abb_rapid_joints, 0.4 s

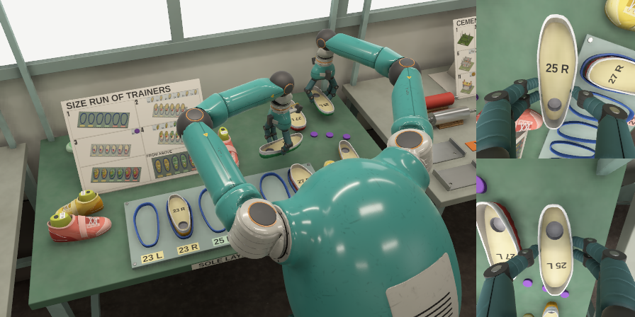R joints 112 73 -79 65 99 -90 119, 624 -388 60, -1 0 -100, -20 -98 0, 46, tips 0 -32 145, 12 30 146, -12 33 147. L joints 129 30 -77 90 -80 89 -93, 455 -82 87, 2 -1 -100, -100 2 -2, 45, tips 0 31 145, 12 -32 146, -12 -29 146. Torso joints 351. Base. Camera -417 561 1015, 64 -36 -67, -51 -86 -2
T_ROB_R: MoveAbsJ [112.2,73.2,-78.5,65.4,98.6,-90.2,119.0], vmax, fine, tool0;
T_ROB_R: g_MoveTo 46.2;
T_ROB_R: Set_thumb [0.0,-31.8,144.9];
T_ROB_R: Set_index [11.5,30.3,145.9];
T_ROB_R: Set_middle [-11.5,32.7,146.7];
T_ROB_L: MoveAbsJ [128.7,30.4,-77.3,90.3,-79.8,89.3,-93.0], vmax, fine, tool0;
T_ROB_L: g_MoveTo 44.6;
T_ROB_L: Set_thumb [0.0,31.4,144.7];
T_ROB_L: Set_index [11.5,-31.5,146.4];
T_ROB_L: Set_middle [-11.5,-29.0,146.1];
Set_torso [350.7];
Set_base [0.0,0.0,0.0];

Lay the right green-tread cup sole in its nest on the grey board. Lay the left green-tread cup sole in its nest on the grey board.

T_ROB_R: MoveAbsJ [120.5,72.5,-76.6,59.9,98.3,-100.5,116.8], vmax, fine, tool0;
T_ROB_R: g_MoveTo 27.8;
T_ROB_R: Set_thumb [0.0,-18.4,142.0];
T_ROB_R: Set_index [11.5,20.8,144.2];
T_ROB_R: Set_middle [-11.5,20.7,144.7];
T_ROB_L: MoveAbsJ [132.3,47.1,-76.9,112.1,-72.5,88.5,-52.4], vmax, fine, tool0;
T_ROB_L: g_MoveTo 27.2;
T_ROB_L: Set_thumb [0.0,18.6,142.7];
T_ROB_L: Set_index [11.5,-20.2,144.4];
T_ROB_L: Set_middle [-11.5,-20.6,145.1];
Set_torso [348.9];
Set_base [0.1,0.2,0.0];
